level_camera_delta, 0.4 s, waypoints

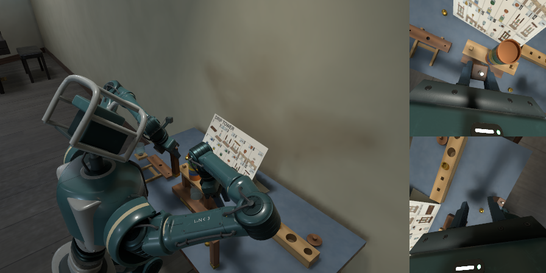R 50 677 678, 36 93 -11, -28 -1 -96, 44. L -144 656 954, 33 87 37, 74 0 -67, 26. Base. Camera 924, -1 51 86, 100 3 0

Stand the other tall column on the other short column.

R471525447494559491500 L530484568501521500474 B500500500
